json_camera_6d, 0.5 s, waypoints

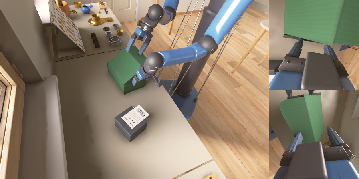R 1 -223 862, -47 74 48, -72 -1 -69, 90. L 35 -52 864, -24 33 91, 86 -36 36, 76. Base. Camera 710, 5 -64 -76
{"right": {"position": [0.001, -0.223, 0.862], "rotation": [0.507, 0.674, -0.537, -0.721, -0.009, -0.693], "gripper": 0.090}, "left": {"position": [0.035, -0.052, 0.864], "rotation": [-0.451, -0.870, 0.199, 0.859, -0.363, 0.361], "gripper": 0.076}, "base": [0.000, 0.000, 0.000]}

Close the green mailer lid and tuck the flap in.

{"right": {"position": [-0.011, -0.213, 0.865], "rotation": [0.507, 0.674, -0.537, -0.721, -0.010, -0.693], "gripper": 0.090}, "left": {"position": [0.035, -0.047, 0.871], "rotation": [-0.458, -0.864, 0.209, 0.857, -0.366, 0.362], "gripper": 0.076}, "base": [0.000, 0.000, 0.000]}
